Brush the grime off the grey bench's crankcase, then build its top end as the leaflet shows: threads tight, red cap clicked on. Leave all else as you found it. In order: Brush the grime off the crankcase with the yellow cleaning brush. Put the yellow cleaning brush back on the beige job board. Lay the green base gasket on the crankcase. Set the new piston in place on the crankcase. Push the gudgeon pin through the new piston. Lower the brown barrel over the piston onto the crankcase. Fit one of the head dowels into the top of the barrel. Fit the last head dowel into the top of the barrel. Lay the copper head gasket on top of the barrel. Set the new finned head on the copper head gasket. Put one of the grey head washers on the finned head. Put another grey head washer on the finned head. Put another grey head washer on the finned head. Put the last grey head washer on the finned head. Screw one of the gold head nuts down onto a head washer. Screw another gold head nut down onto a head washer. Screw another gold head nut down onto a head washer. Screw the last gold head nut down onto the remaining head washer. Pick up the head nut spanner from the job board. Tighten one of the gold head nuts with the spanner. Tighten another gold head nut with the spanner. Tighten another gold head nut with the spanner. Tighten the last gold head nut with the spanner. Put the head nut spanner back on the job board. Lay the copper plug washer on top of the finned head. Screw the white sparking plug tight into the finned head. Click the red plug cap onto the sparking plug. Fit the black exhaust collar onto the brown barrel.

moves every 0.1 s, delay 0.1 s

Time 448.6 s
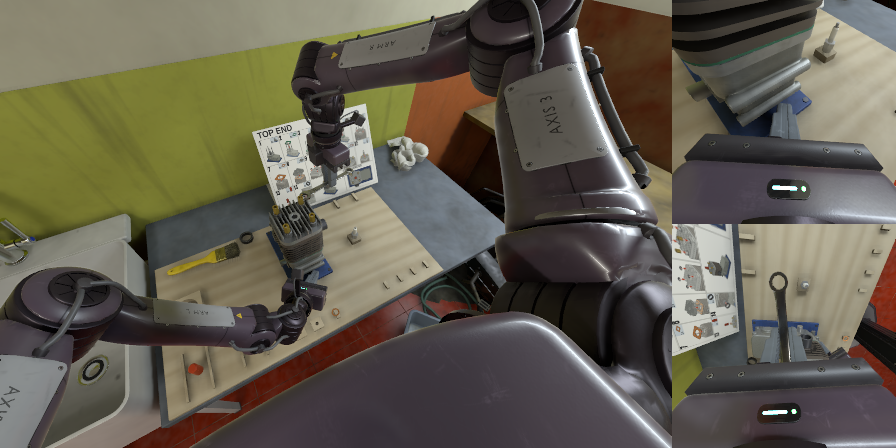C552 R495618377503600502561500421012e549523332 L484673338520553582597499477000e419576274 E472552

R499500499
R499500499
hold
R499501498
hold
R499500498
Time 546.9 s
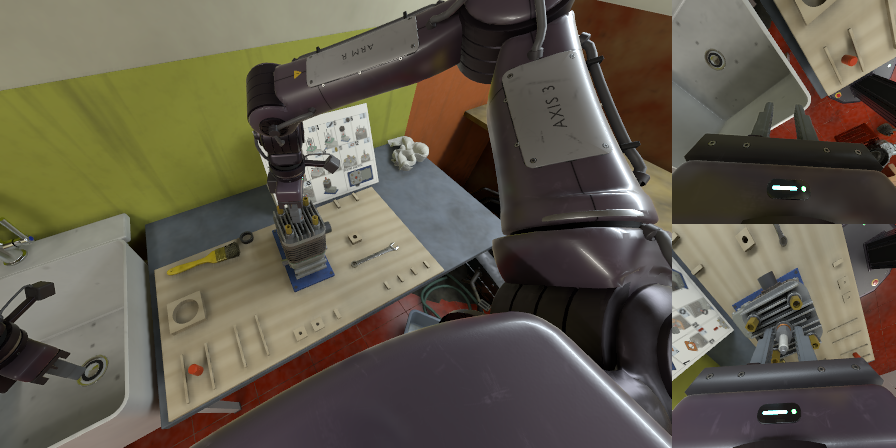C553 R476617348500600501526500404030e544519329 L377635268499600495597500476030e374542202 E472552

R502500499500447500470e499501500
R502499499500468500500
R502499500500489500500
hold
hold
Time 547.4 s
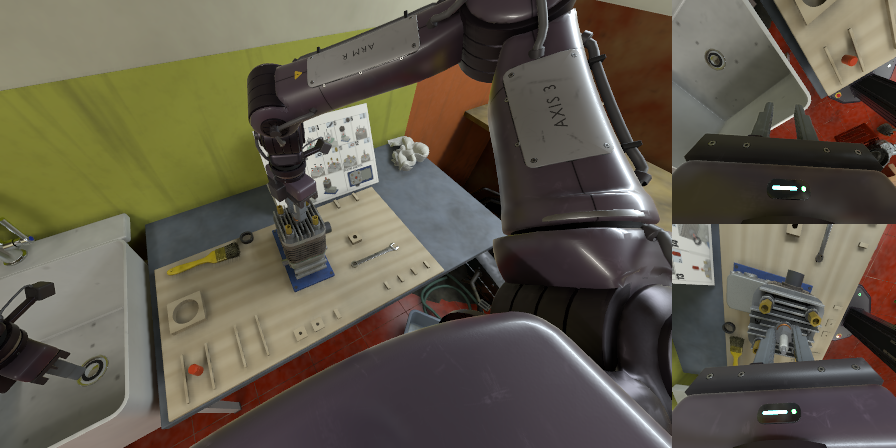C553 R477617348500600501570500429020e544518329 L377635268499600495597500476030e374542202 E472552

hold
R501499499500504500500
R501499499500524500500
R501500499500546501500
R501500499500555501500
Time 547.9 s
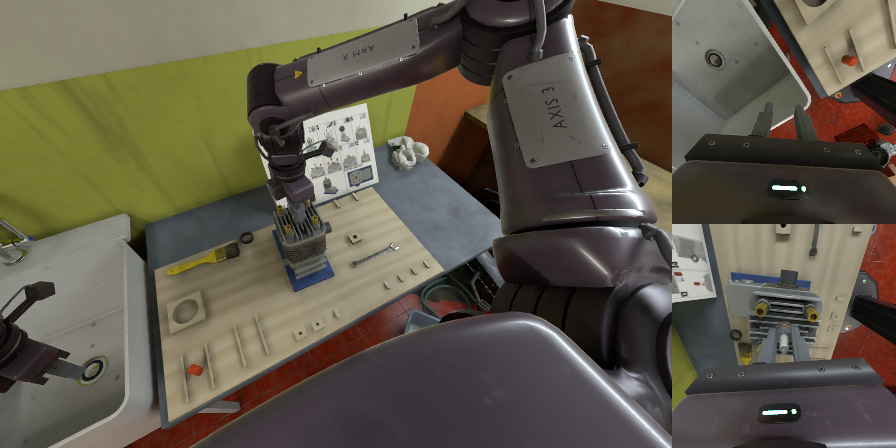C553 R477617348500600501550500413020e544519329 L377635268499600495597500476030e374542202 E472552

R501500499500557500500
R501500499500557500500
R501500499500556500500e499507503
R501499499500556500500e498500500
R501499499500557500500e498500500
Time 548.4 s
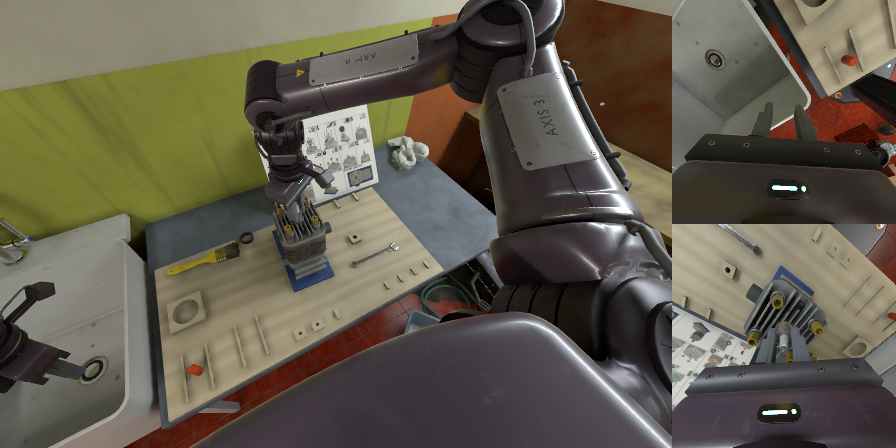C553 R477617348501600500438500422020e546525332 L377635268499600495597500476030e374542202 E472552

R501499499500557500500e497500500
R501499499500557500500
R501499499500557500500e497501500
R501499499500556500500e497499499
R501499499500556500500e496498499
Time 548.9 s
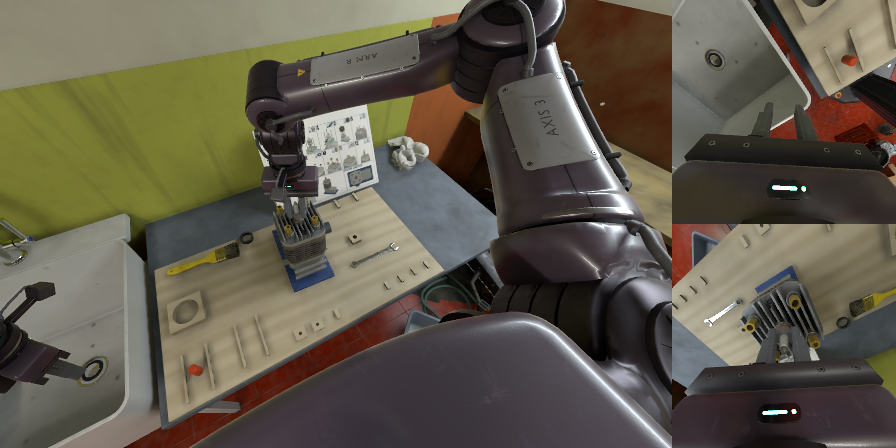C553 R477617347500600499402500519020e546525332 L377635268499600495597500476030e374542202 E472552

R501499499500557500500
R501500499500557500500e497500500
R501500499500557500500
R501500499500556500500e497502501
R501500499500557500500e496500500
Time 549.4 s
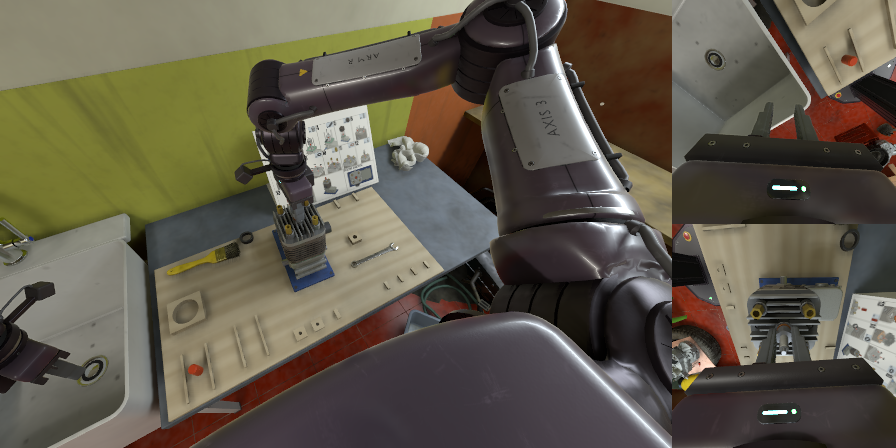C553 R477617348499600500461500592020e546526332 L377635268499600495597500476030e374542202 E472552

R501500499500557500500e497501500
R501500499500557500500e497501500
R501500499500556500500
R501500499500556500500e497500500
R501500499499557500500
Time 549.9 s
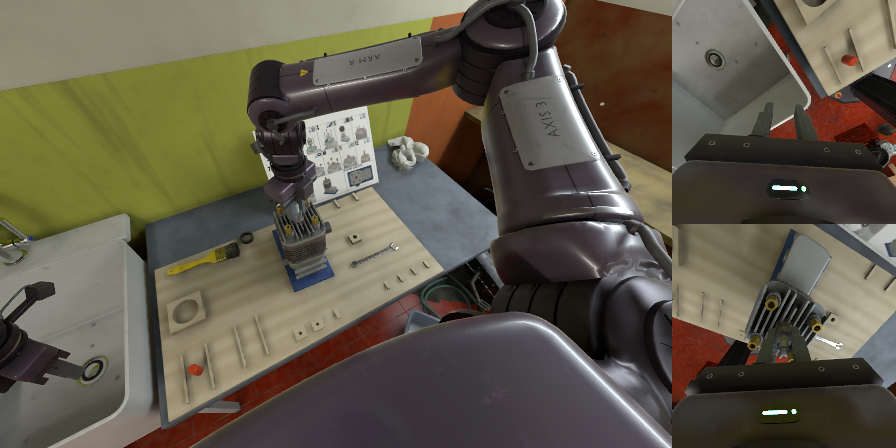C553 R476617347499600500571500570020e546526332 L377635268499600495597500476030e374542202 E472552

R501499499499553500500e498506502
R501499499500533500500
hold
hold
hold
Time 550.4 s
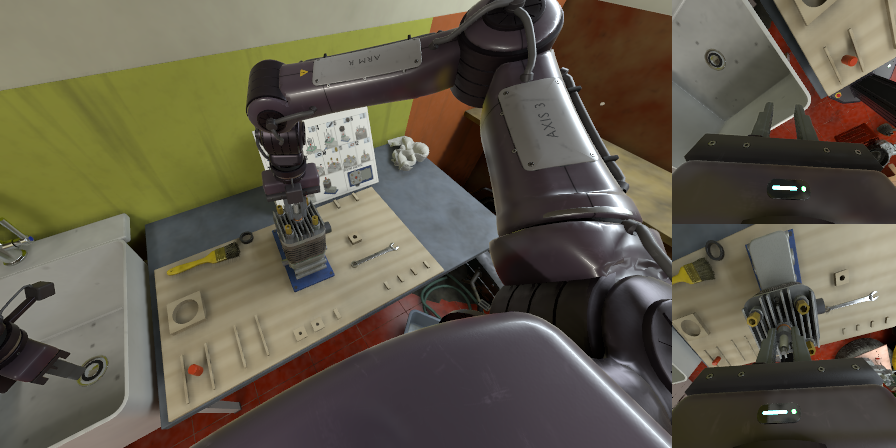C553 R477617348500600501596500526020e547527332 L377635268499600495597500476030e374542202 E472552

hold
R501499499500500500510
hold
hold
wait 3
R502500500500496500500
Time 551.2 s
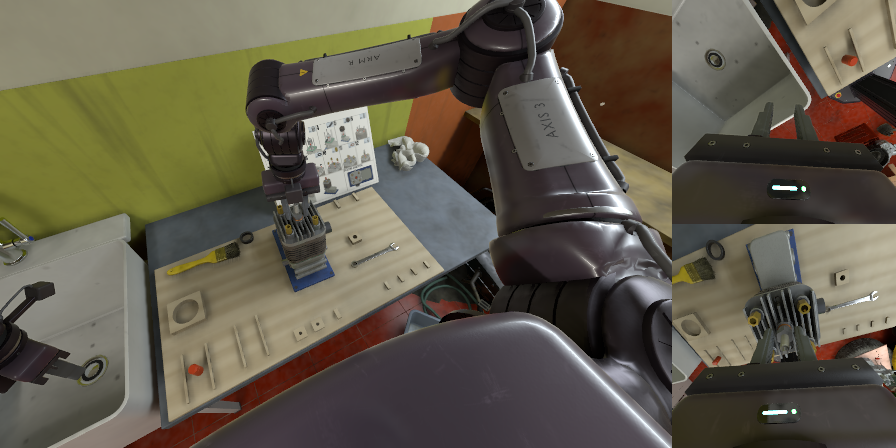C553 R476617347500600501596500526030e547527332 L377635268499600495597500476030e375542202 E472552

R502500499500476500500
R502500499500455500500e496492497
R501499499500445500500
R501499499500443500500e494489496
R502500499500444500500
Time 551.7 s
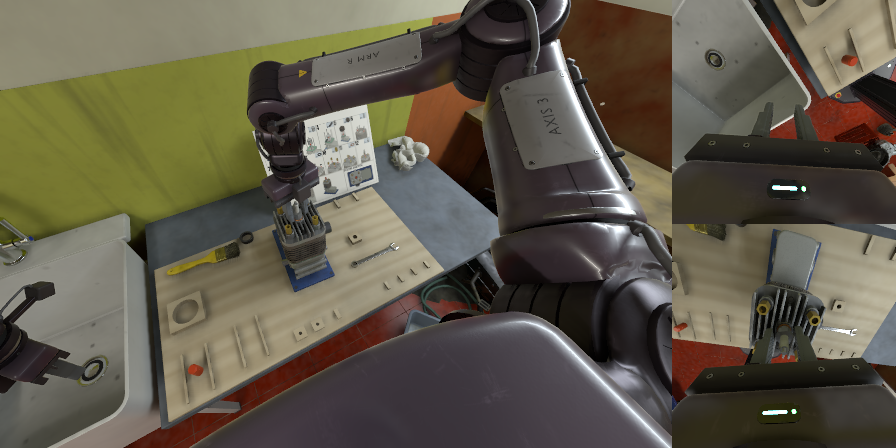C553 R476617347500600500558500582030e546523331 L377635268499600495597500476030e374542202 E472552

R502499500500444500500e493489495
R502499500500443500500
R501499500500443500500e494495497
R501500499500443500500
R502500499500443500500e497501500
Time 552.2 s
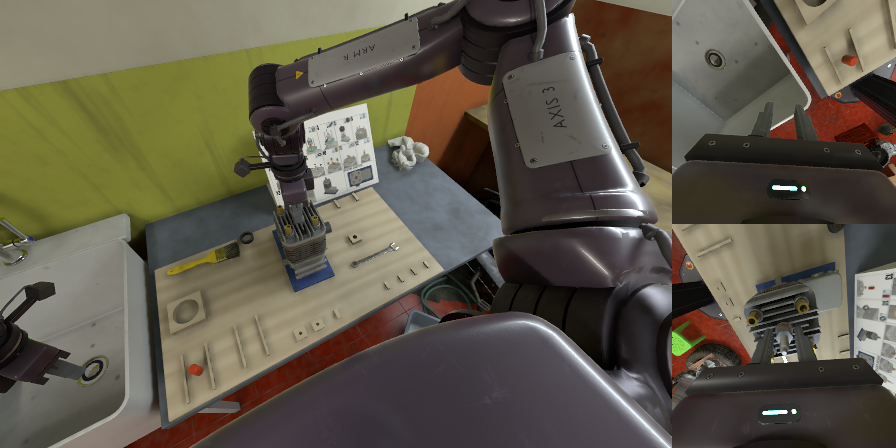C553 R476617348500600500454500589030e544518329 L377635268499600495597500476030e375542202 E472552

R502499499500444500500e498504502
R502499500500444500500e497502501
R501499500500443500500e496500500
R501500499500443500500e497500500
R502500499500443500500e498502501
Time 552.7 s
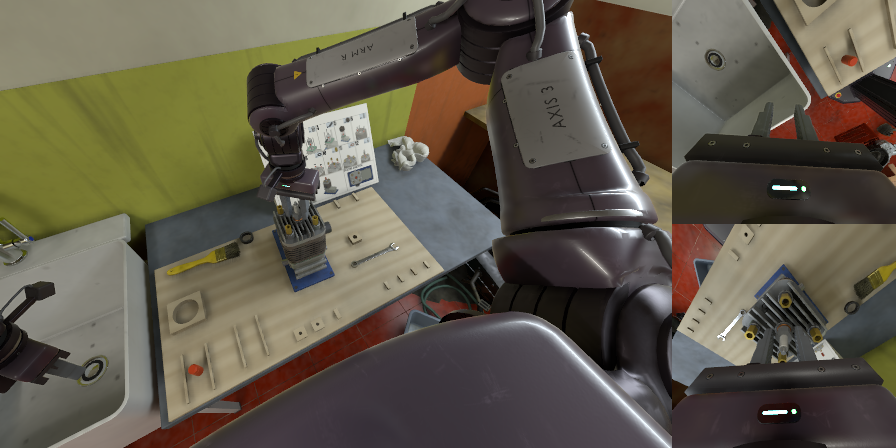C553 R476617347501600500400501501030e543519329 L377635268499600495597500476030e374542202 E472552

R502499500500443500500
R502499500500443500500e498501500
R501499499500444500500
R502500499499444500500e499503501
R501499499500443500500e500503502
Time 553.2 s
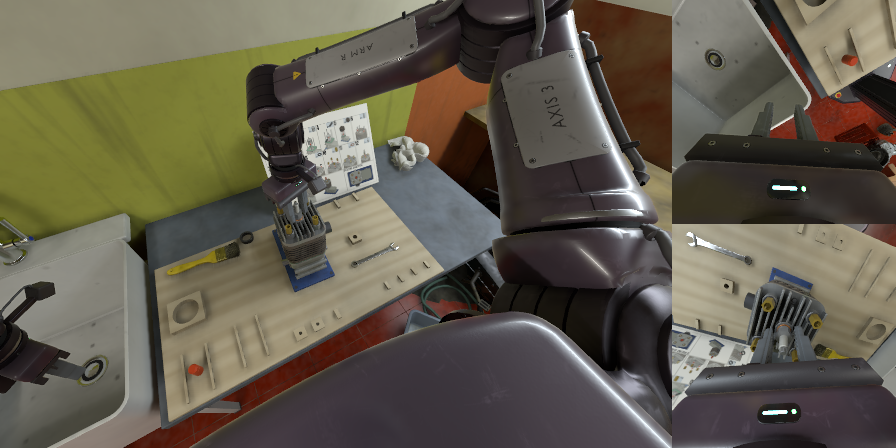C553 R477617347501600500444501417030e543518328 L377635268499600495597500476030e374542202 E472552

R502500500500443501500e500503502
R501500500500443500500
R502500499500443500500e497501500
R501499499500447500470e499503501
R502499499500468500500
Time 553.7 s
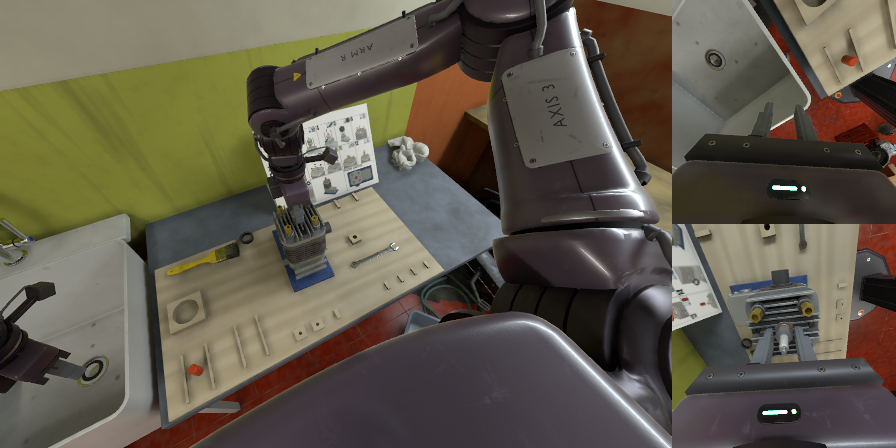C553 R477618348500600501556501417030e544518329 L377635268499600495597500476030e375542202 E472552

R502499500500489500500
hold
hold
hold
R501500499500504500500
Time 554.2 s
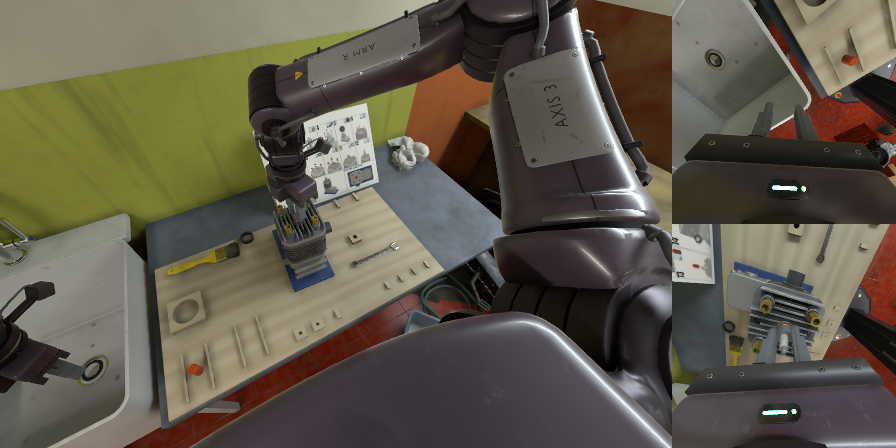C553 R477617348500600501571501430020e544518329 L377635268499600495597500476030e375542202 E472552

R501500499500523500500
R502500499500544500500
R502500499500553500500
R502500499500554500500
R502500499500554500500
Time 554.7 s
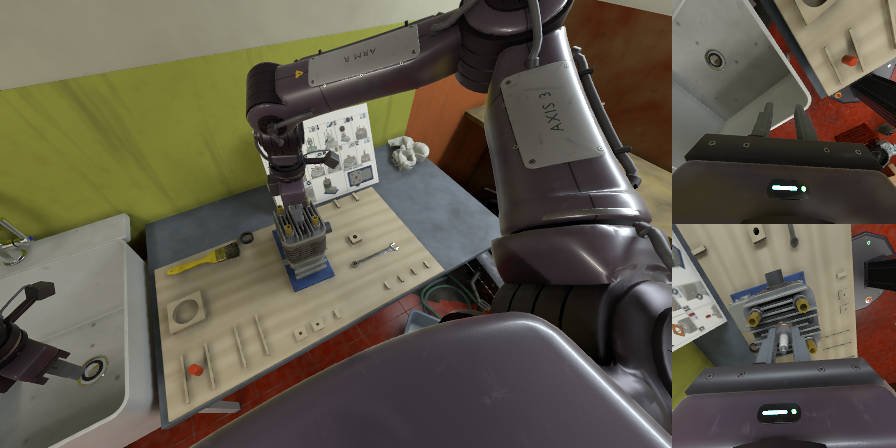C553 R477617347501600501513501401020e545522330 L377635268499600495597500476030e375542202 E472552

R502500499500554501500
R502500499500554501500e498502501
R502500499500554500500
R502500499500554500500e497498499
R502500498500554500500
